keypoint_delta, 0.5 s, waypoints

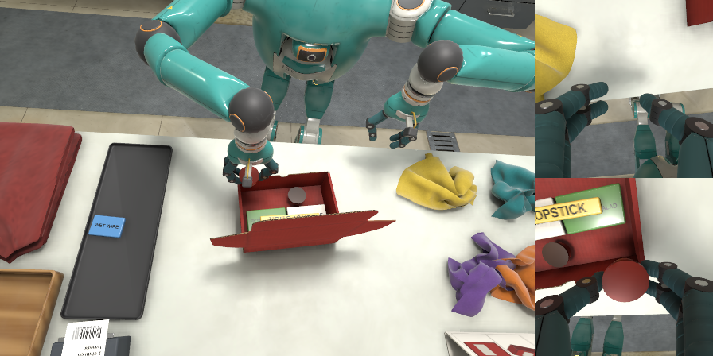R 4 621 304, 1 100 -1, -100 1 1, 33, tips 0 -25 145, 12 25 146, -12 24 146. L 336 606 413, -1 100 -5, -98 0 19, 34, tips 0 26 145, 12 -25 146, -12 -25 147. Base. Camera 742, 6 90 43, 100 -7 0

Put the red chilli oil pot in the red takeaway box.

R550503490486499504516499496t500514496i500489497m500488497 L500500500500500500500500500t500500500i500500500m500500500 B500500500
